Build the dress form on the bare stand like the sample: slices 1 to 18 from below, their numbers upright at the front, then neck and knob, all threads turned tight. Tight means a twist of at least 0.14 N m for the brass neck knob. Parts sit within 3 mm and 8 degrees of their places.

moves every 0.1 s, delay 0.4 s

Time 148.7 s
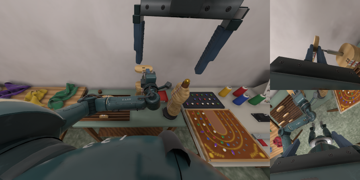C546 R514524296500600500595500469110e583483267 L516575366498500600500600500013e443588313 E518546

L500502501
L500504501
L500506501
L500506500
L500506500
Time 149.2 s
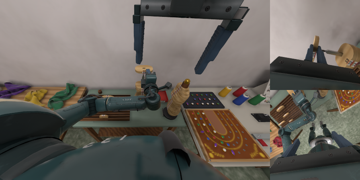C546 R514524296500600500595500469110e583483267 L516575366498500600500600500013e443588313 E518546

L500506500
L500504500
hold
hold
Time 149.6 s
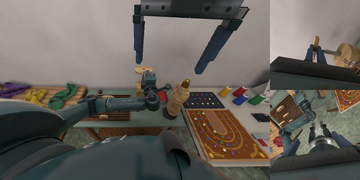C546 R514524296500600500595500469110e583483267 L516578366498500600500600500013e443589312 E518546

L500512500
L500525500
L500532500
L501534500
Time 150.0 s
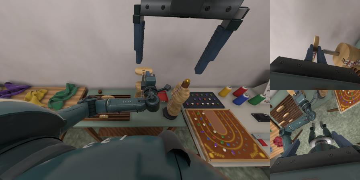C546 R514524296500600500595500469110e583483267 L516579366498500600500600500013e443589312 E518546

L501531500
L500525499e501504496
L500515499
L500507500
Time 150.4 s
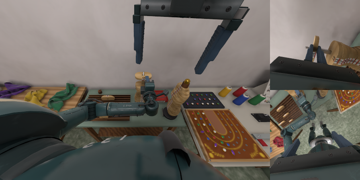C546 R514523296500600500595500469110e583483267 L516592367497500600500600500013e442593308 E518546

hold
hold
L500500500
hold
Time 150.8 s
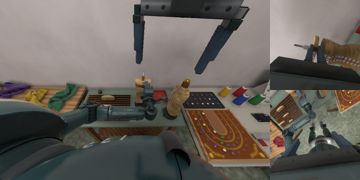C546 R514523296500600500595500469110e583483267 L516599366498500600500600500013e443594307 E518546

hold
L500500500500500500510
L500500500500500500508
hold
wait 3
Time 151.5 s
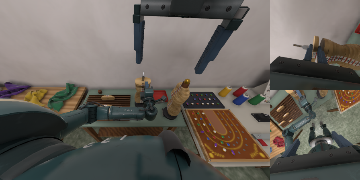C546 R514523296500600500595500469110e583483267 L516600366498501600500600499022e443594307 E518546

L500499491
L499500478
L491505475494499500500
L479511483485499500500
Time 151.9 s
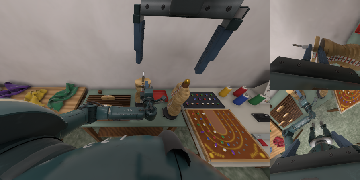C546 R514523296500600500595500469110e583483267 L516600366498500600500600500021e442594307 E518546

L467518492476500500500
L460522496470500500500e461494497
L456524496467500500500e459490498
L454524495466500500500
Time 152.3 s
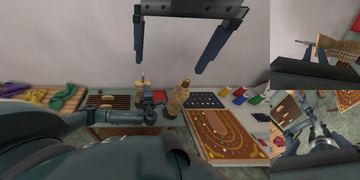C546 R514523296500600500595501469110e583483267 L511602358497511599500599489021e438597304 E518546

L453525497466501500500
L452526501466501500500
L451527510468500500500
L450528520470500500500
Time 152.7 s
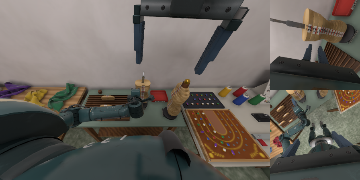C546 R514524296500600500595500469110e583483267 L495610356498550586501586450021e425594302 E518546

L451528528473500500500
L453527531476500500500
L455526531478500500500
L455524530479500500500
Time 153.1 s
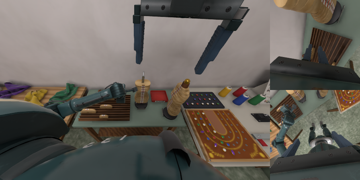C546 R514524296500600500595501469110e583483267 L471623360499588548501548412021e405584301 E518546

L462524526481500500500
L472527519486500500500
L482526511492500501500
L492518505497500501500
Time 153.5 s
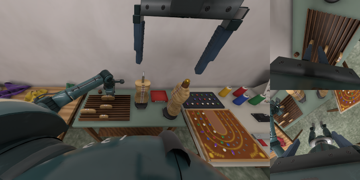C546 R514524296500600501595500469110e583483267 L450634374500599515501515401021e405578306 E518546

L498509501
hold
hold
hold
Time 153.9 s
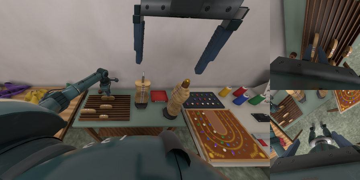C546 R514524296500600500595500469110e583483267 L442643379500600500501500400021e411578311 E518546

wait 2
L500508499
L501515499
L501515499499501500500
L500510500
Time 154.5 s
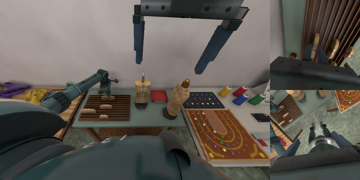C546 R514524296500600500595500469110e583483267 L442645379500600501501501400021e412579311 E518546

L500505500
hold
hold
hold
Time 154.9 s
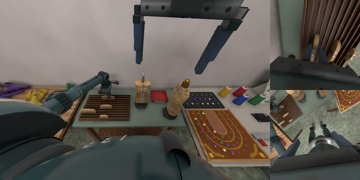C546 R514524296500600500595500469110e583483267 L442650379500600499501499400021e414581311 E518546

L500500500500500500487
hold
hold
hold
hold
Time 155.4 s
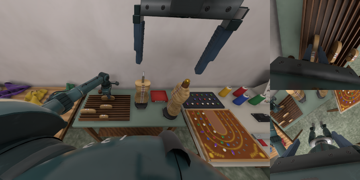C546 R514524296500600500595500469110e583483267 L442651379500600500500500400021e414581311 E518546

hold
L500500500500500500504
hold
L500491500501500500500
L500475501502500500500
L500459502505499500500
L502446502511499500500
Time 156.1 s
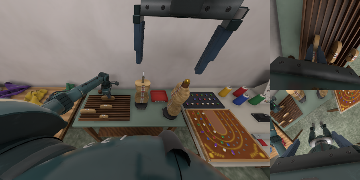C546 R514524296500600500595500469110e583483267 L442651379500600500500500400013e414581311 E518546

L509443500518500500500
L520446496524500500500
L532450492528500500500
L539452490531500500500
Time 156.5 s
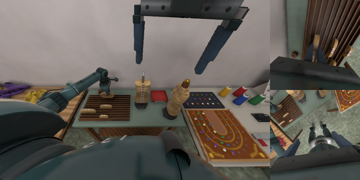C546 R514524296500600500595500469110e583483267 L442634380500600510501510400013e406577309 E518546

L542452488532500500500
L543450487533500499500
L543449486533500499500
L543449486533500500500
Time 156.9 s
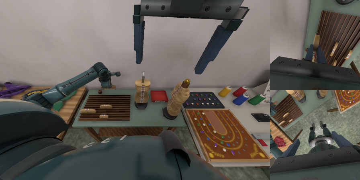C546 R514524296500600500595500469110e583483267 L454611377498587549501549413013e398574304 E518546

L542450486532500501500
L541453487530500500500
L542463490525500500500
L547477495520500500500
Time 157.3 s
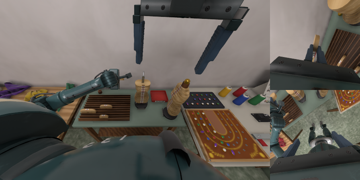C546 R514524296500600500595500469110e583483267 L473590371498553585501585447013e404580305 E518546

L549489499516500500500
L547497502512500500500e543506509
L542500503509500501500
L537501503507500501500
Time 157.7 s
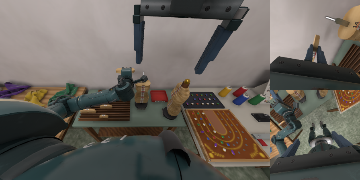C546 R514524296500600500595500469110e583483267 L492574367497518598501598482013e422587310 E518546

L528503502505501500500
L516504501503501500500
L506504500
hold
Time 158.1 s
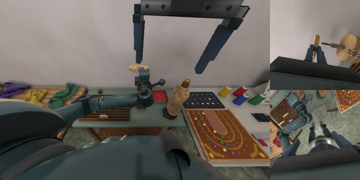C546 R514523296500600500595500469110e583482267 L511573368497503600500600497013e440588313 E518546

hold
hold
hold
hold
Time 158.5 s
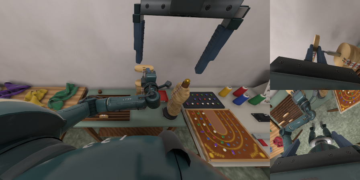C546 R514523296500600500595500469110e583482267 L516575368497500600500600500013e444589312 E518546

L499502500
L499504500
L500507500
L500511500
L500517500
L500522500
L500530500
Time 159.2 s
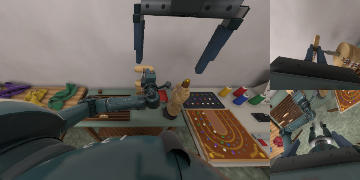C546 R514523296500600500595500469110e583483267 L515576368497500600500600500013e443589312 E518546

L501534500e499506493
L500529499
L500519500
L500509500
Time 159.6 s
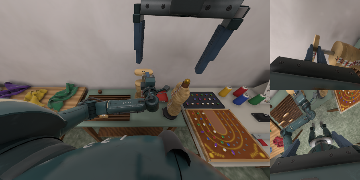C546 R514523296500600500595500469110e583483267 L515583368497500600500600500013e443592310 E518546

L500503500
hold
hold
hold
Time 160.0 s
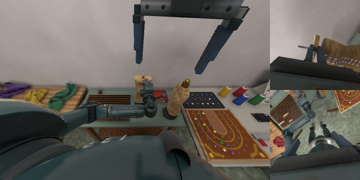C546 R514523296500600500595500469110e583483267 L515595368497500600500600500013e442594307 E518546

L500499500500500500510
L500499500500500500508
L500500500
hold
hold
